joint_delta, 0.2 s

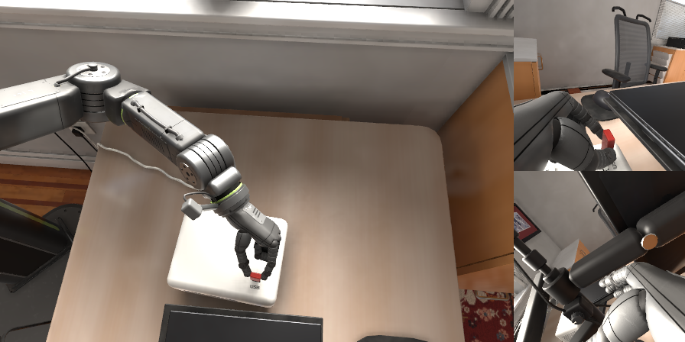R joints 59 49 -27 126 104 -62 80, 394 -53 415, -39 87 -29, 92 37 -14, 81, tips 13 -10 103, 18 89 104, 3 90 105, -11 90 102, -24 88 86. L joints -24 55 37 104 75 -44 42, 478 494 156, 51 -54 -66, -77 -63 -9, 7, tips 13 -25 104, 13 -52 106, 6 -37 56, -8 -35 50, -18 -34 45. Torso joints 593. Camera 545 460 781, -30 22 -93, 64 76 -3

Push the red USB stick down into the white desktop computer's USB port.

L501497495498498504497493t501494499i501506498m500500499r500500500l500499500
